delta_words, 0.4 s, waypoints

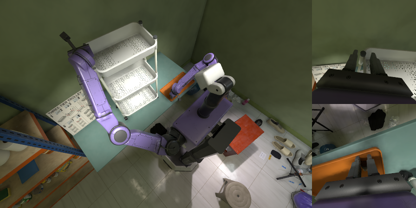R 143 1241 679, -8 99 12, -83 0 -56, 21. L -387 496 552, -43 41 80, 88 0 47, 38. Base. Camera 1259, -2 90 44, 100 2 0

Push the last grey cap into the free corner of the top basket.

R up 24 tipaway 0 close 21 L away 1 tipaway 0 B500500500
